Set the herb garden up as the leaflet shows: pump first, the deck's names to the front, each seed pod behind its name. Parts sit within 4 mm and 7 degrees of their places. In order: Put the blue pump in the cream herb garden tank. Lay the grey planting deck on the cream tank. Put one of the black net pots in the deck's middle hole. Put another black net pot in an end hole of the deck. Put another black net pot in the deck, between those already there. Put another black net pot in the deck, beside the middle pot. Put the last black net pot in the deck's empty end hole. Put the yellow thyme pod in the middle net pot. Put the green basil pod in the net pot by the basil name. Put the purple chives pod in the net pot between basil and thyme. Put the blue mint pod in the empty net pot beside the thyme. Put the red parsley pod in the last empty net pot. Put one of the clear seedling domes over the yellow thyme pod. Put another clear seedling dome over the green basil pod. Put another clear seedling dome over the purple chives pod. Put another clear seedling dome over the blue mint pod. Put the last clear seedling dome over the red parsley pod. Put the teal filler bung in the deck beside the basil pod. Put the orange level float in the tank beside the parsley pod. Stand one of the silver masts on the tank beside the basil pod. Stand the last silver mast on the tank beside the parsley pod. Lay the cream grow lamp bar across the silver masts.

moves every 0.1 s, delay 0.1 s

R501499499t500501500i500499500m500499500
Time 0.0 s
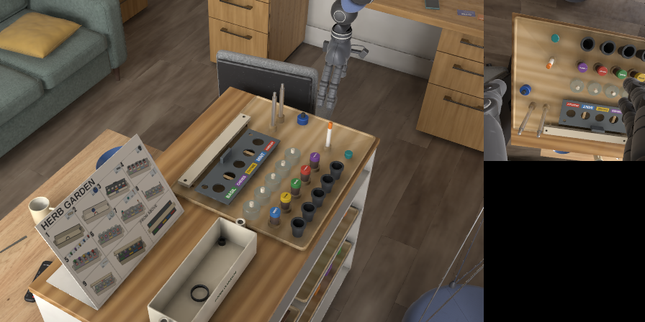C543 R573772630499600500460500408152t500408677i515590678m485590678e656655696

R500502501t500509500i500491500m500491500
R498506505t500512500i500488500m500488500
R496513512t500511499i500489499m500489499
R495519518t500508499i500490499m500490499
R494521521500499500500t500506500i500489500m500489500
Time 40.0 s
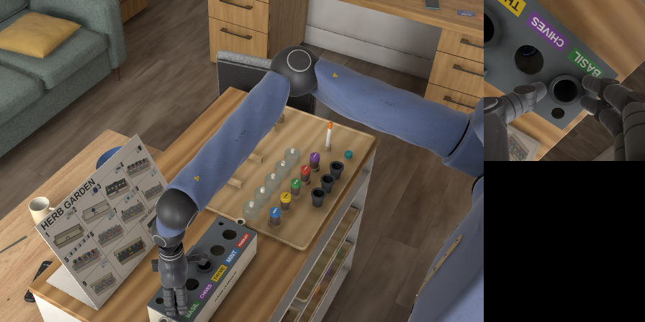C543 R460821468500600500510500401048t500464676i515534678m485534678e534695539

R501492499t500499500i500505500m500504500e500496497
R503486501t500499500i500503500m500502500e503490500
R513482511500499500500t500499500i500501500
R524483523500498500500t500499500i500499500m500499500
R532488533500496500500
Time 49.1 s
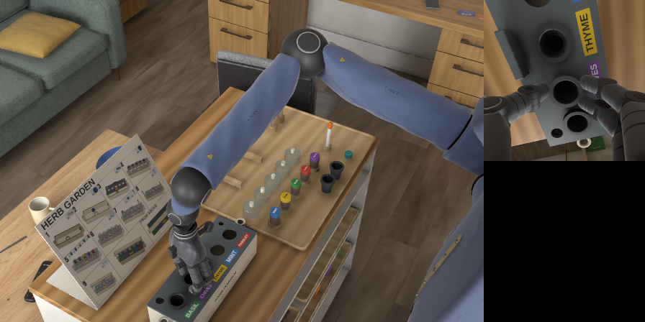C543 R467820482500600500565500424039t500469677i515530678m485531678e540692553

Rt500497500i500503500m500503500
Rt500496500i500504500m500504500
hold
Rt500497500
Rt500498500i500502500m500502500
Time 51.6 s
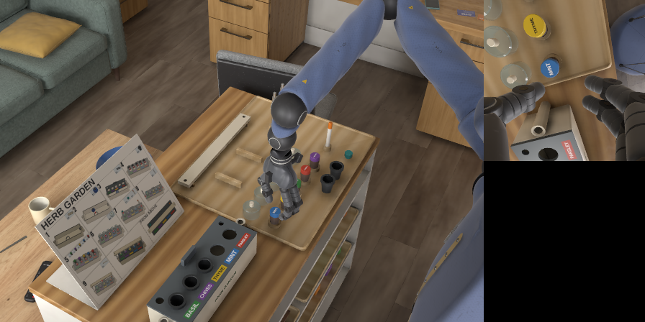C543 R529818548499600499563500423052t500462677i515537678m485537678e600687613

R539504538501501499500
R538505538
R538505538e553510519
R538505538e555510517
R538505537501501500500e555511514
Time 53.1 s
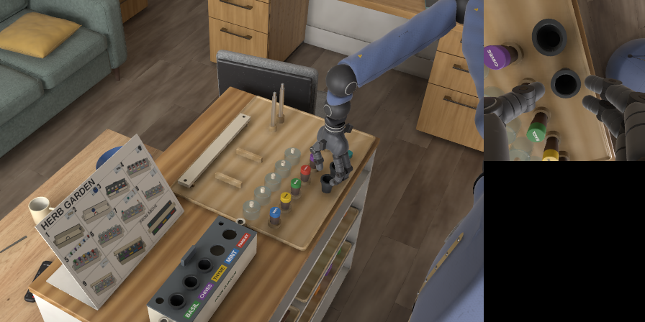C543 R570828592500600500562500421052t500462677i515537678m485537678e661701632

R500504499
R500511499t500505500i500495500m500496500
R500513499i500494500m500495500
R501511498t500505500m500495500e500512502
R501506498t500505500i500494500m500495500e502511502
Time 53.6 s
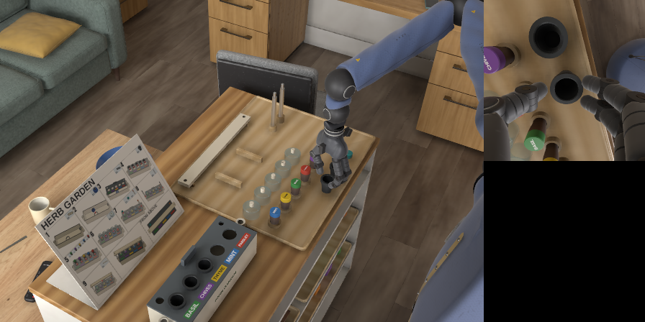C543 R570832592500600500562500421044t500466677i515532678m485533678e660703633

Rt500505500i500494500m500495500e503507501
Rt500501500i500499500m500499500
Rt500504499i500497499m500497499
R500498499t500508497i500494498m500495498
R500492499t500511497i500492498m500493498
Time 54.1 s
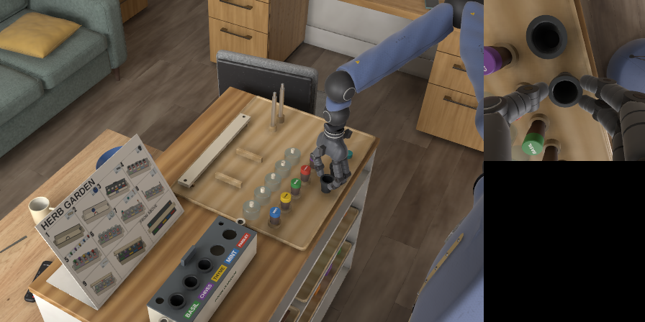C543 R570834592500600500562500421040t500468677i515530679m485531678e660705633

R499484497m500493498
R493473492t500510497i500492497m500492498
R486465485
R475466477i500492498e472478494
R467473470e459477492
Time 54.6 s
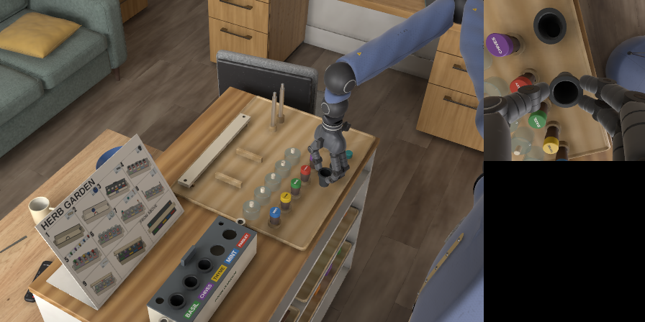C543 R566822588499600500562501421038t500469676i515529678m485530678e658700632

R462481465500499499500e449481490
R462487464e449487489
R461490463e449489488
R461491462e450490486
R461490462500499501500e451491484
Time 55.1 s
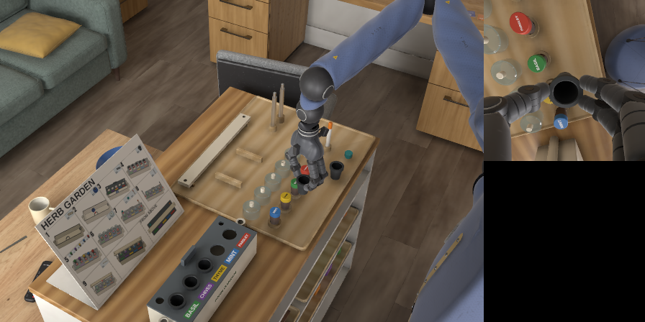C543 R546814569501600500562500422037t500469676i515529678m485530678e632690626

R460491462e452493482
R460491463e454494481
R461492464e456496480
R461491463500499501500e456495478
R461491462e457496476
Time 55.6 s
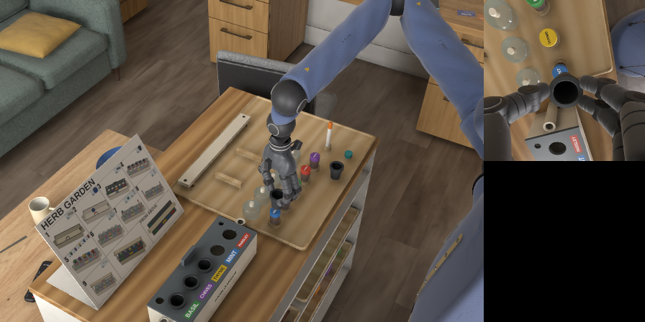C543 R525810550500600500563500423037t500469676i515529678m485530678e605684614

R461491462e459496475
R461492463499499500500
R461491463
R461492463
R460493462e462499468
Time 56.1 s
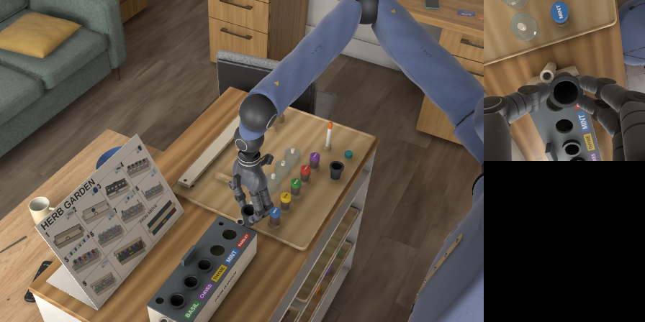C543 R504806530501600500564499424037t500469676i515529678m485530678e582682599

R461495463501499501500
R464500465
R468505469
R479509480
R490509490
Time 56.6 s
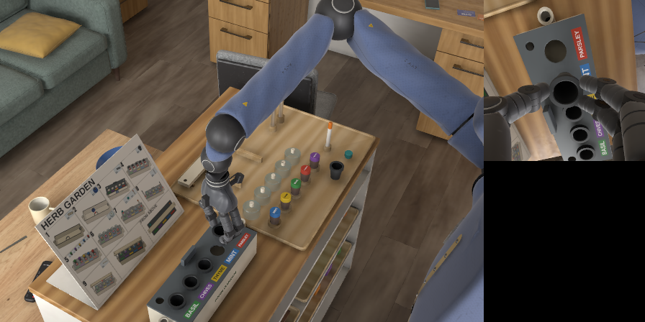C543 R485807512501600501565500424037t500469676i515529678m485530678e562683581

R498506496
hold
hold
hold
R500505499e498504500
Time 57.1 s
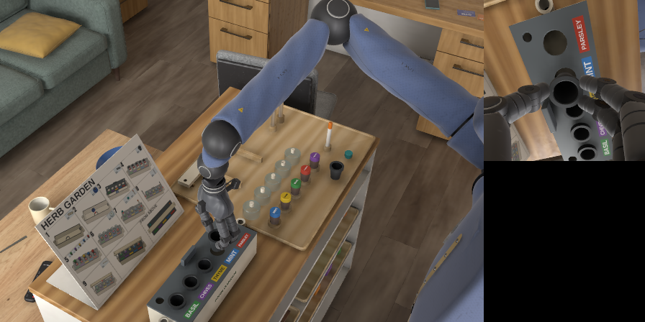C543 R484809511500600500565500424037t500469676i515529678m485530678e560685579

R501513499e497508501
R501520498e495513501
R501523499t500507499i500494499m500494499
R500519499t500502500i500498500m500498500
R500512499t500499500i500501500m500501500
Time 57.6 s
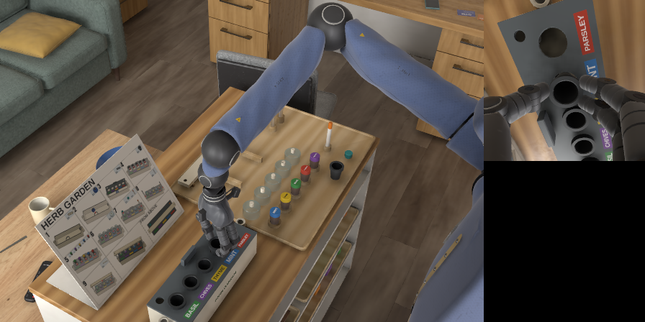C543 R484818511500600500565500424038t500469677i515529678m485530678e558689579

R501505498t500498500i500502500m500502500
Rt500497500i500503500m500503500
Rt500496500i500504500m500504500
Rt500496500i500505500m500504500
Rm500502500
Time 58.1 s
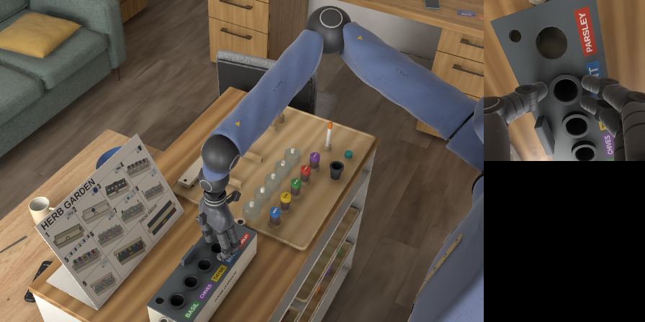C543 R484821511500600500565500424047t500465677i515533678m485535678e557692579

R500498499t500498500i500503500m500502500
R501491499
R503485502
R515482513
R528485526e528490526
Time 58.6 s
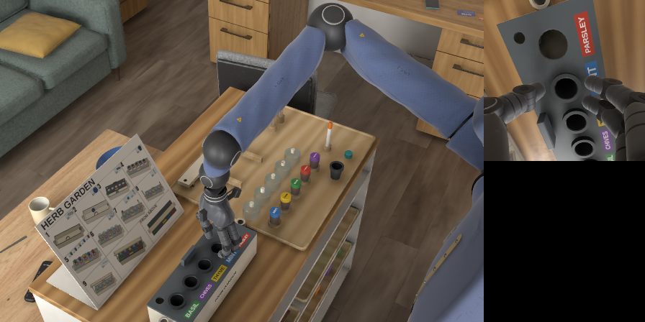C543 R485817512500600500565501424052t500462677i515537678m485537678e558690580

R538491535e536493534
R541498539e539499537
R541502539500501499500e540502536
R541504539500501499500e542503535
R541505539e543503533
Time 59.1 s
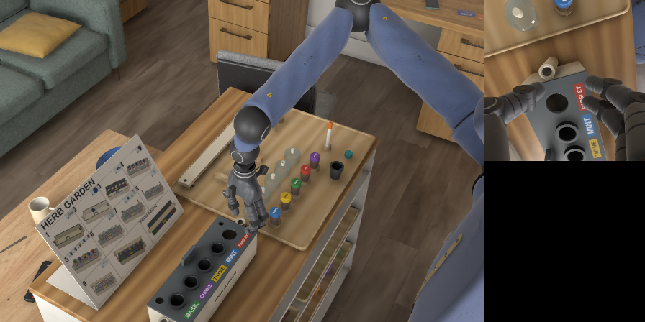C543 R505815532499600500565501424052t500462677i515537678m485537678e577687597

R541504539e545504532
R541504539500501499500e546505530
R541504538e548506528
R542504539e551506527
R541504538e550508524
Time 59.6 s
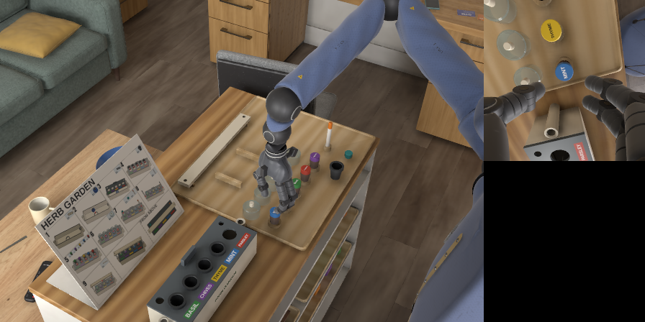C543 R526818554499600500564500423052t500462677i515537678m485537678e602688614

R541503539501501500500e554508523
R541504539e555510521
R542504539500501499500e555511518
R542504539e557512516
R541504539e557513513
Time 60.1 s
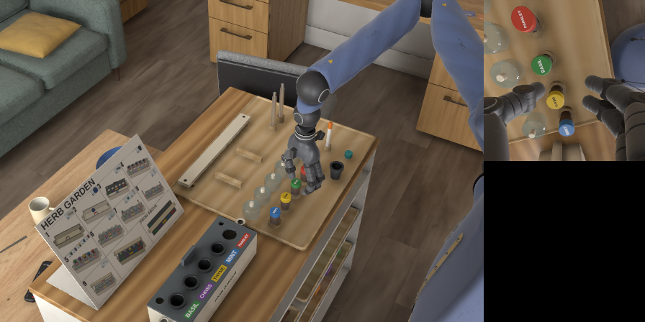C543 R548821576499600499563500422052t500462677i515537678m485537678e631692626

R541504538501501500500e558516511
R541504538e557516508
R541504539e556516505
R539506537
R535508533
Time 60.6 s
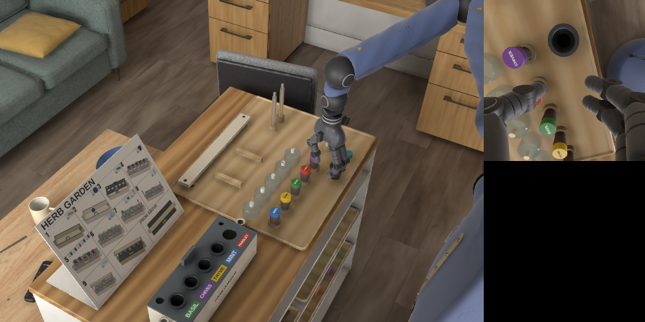C543 R569824598499600500562500422052t500462677i515537678m485537678e662700632

R526509523
R514507513
R505503505
hold
hold
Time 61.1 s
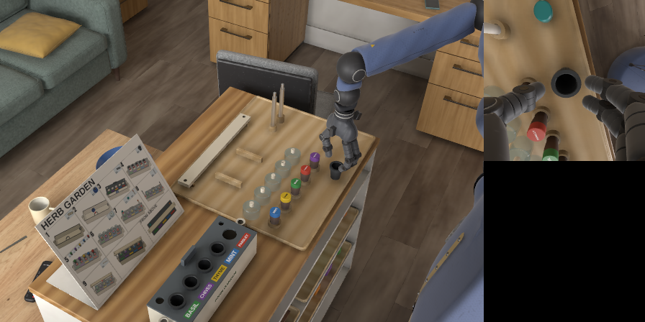C543 R578827607499600500562500422052t500462677i515537678m485537678e678707633

R501499499
R501499499
hold
R500502498
R500508498
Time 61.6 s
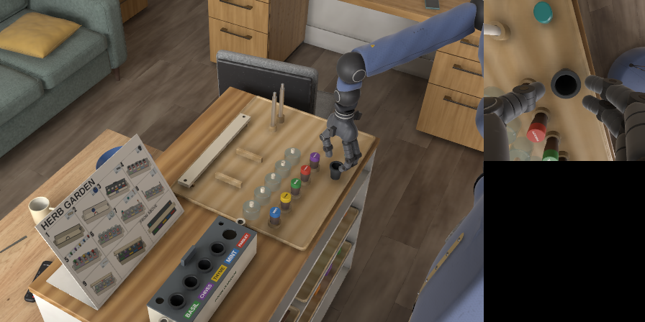C543 R579828607499600500562501422052t500462677i515537678m485537678e678707633

R501512499t500506500i500494500m500495500e498504501
R501513499e498504501
R500509499t500506500i500494500m500495500e499505501
Rt500506500i500494500m500495500e499503500
Rt500501500i500499500m500495500
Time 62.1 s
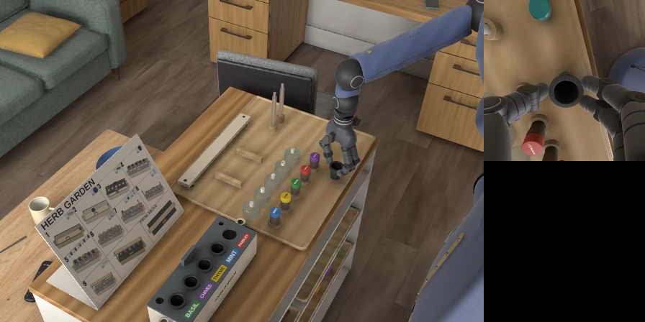C543 R579834608500600500562500422041t500468677i515531678m485532678e676708633

R501498498t500503499i500498499m500498499
R501499498t500507497i500495498m500496498
Rt500511497i500492498m500494498
R500498499m500493498
R500492498i500492498m500492498
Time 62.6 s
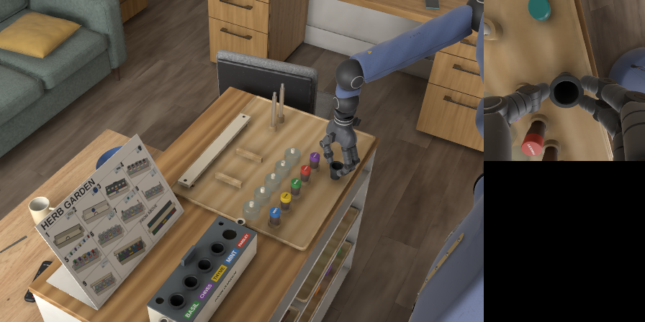C543 R579834607499600500562501422038t500470676i515530678m485531678e676708633

R499484497
R493473492
R485465486
R475467477e473479498
R467474469e459476497
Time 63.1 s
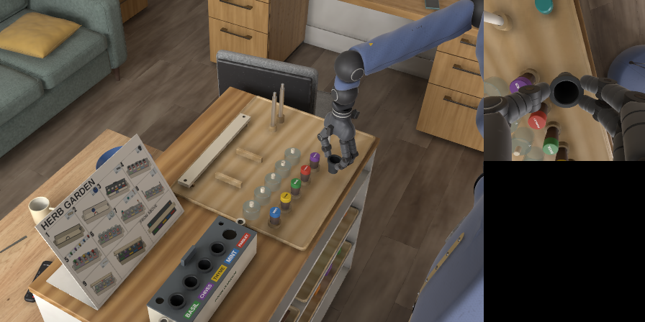C543 R575822603499600500562501422038t500470676i515530678m485531678e674704633

R462482465e451478496
R461488463e449483495
R462491463499499500500e449487493
R462492463e451489492
R461492463e450490490
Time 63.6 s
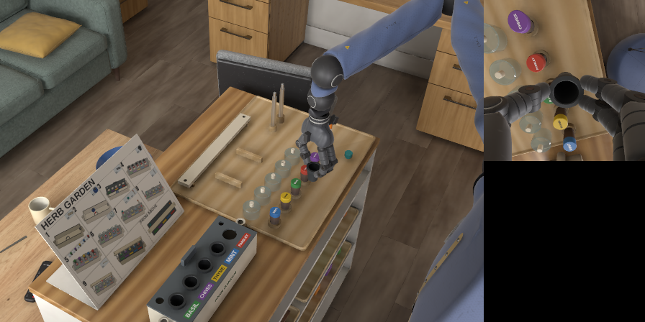C543 R555815585500600500563500422038t500470676i515530678m485531678e648692629

R460492462500499500500e450491489
R460492462e450492486
R461493463e453494485
R461492463500499501500e454494483
R461492463e455496482
